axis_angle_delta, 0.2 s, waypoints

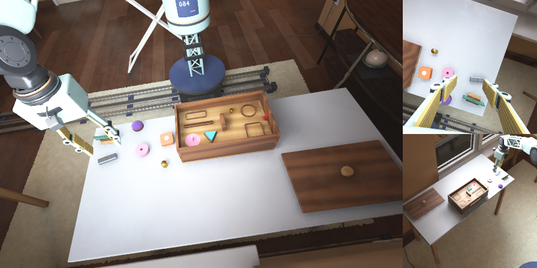R 999 -365 851, 3 2 -100, 17 -99 -2, 83. Camera 1353 -27 1363, -54 -2 -84, 13 99 -10

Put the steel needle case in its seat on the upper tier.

position: 0.1 -3.0 -3.0; rotation: -0.48 0.47 0.74 2.7
